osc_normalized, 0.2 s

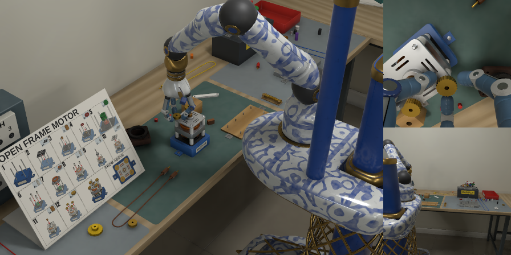R 456 137 132, 0 1 -100, 92 40 0, 31, tips 0 -24 147, 20 12 146, -20 12 147. Base. Camera -522 1297 1257, 49 -62 -61, -79 -62 0

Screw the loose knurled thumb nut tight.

[-0.008, 0.002, 0.017, 0.000, 0.000, 0.000, 0.72, 0.000, 0.035, 0.000, -0.053, -0.023, 0.003, 0.031, -0.015, 0.000, 0.000, 0.000, 0.000]
